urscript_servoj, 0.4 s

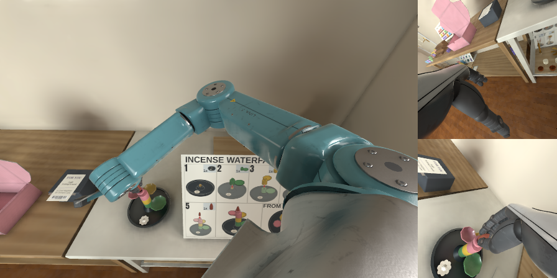R joints 91 22 -105 108 46 -94 121, 485 -95 155, 3 1 -100, 87 -49 2, 6, tips 16 37 124, 23 57 125, 7 58 125. L joints -38 33 11 143 19 -66 22, 265 312 65, -6 0 -100, -100 0 6, 96, tips 15 12 123, 21 -106 124, 4 -106 125. Torso joints 338. Base. Head -45 42. Camera 117 -60 621, 52 -53 -67, -71 -70 0
servoj([1.5821, 0.3782, -1.8374, 1.8874, 0.8011, -1.6328, 2.1169]) # right
rq_move(239) # right
set_thumb([0.016, 0.037, 0.124]) # right
set_index([0.023, 0.057, 0.125]) # right
set_middle([0.007, 0.058, 0.125]) # right
servoj([-0.6600, 0.5711, 0.1857, 2.4991, 0.3286, -1.1440, 0.3832]) # left
rq_move(0) # left
set_thumb([0.015, 0.012, 0.123]) # left
set_index([0.021, -0.106, 0.124]) # left
set_middle([0.004, -0.106, 0.125]) # left
set_torso([0.338])
set_base([0.000, 0.000, 0.0000])
set_head([-0.7909, 0.7289])

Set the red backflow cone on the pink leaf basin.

servoj([1.5661, 0.3771, -1.8468, 1.8832, 0.7825, -1.6265, 2.1244]) # right
rq_move(255) # right
set_thumb([0.016, 0.045, 0.121]) # right
set_index([0.022, 0.052, 0.123]) # right
set_middle([0.006, 0.053, 0.122]) # right
set_base([0.000, 0.000, -0.0001])
set_head([-0.7888, 0.7292])
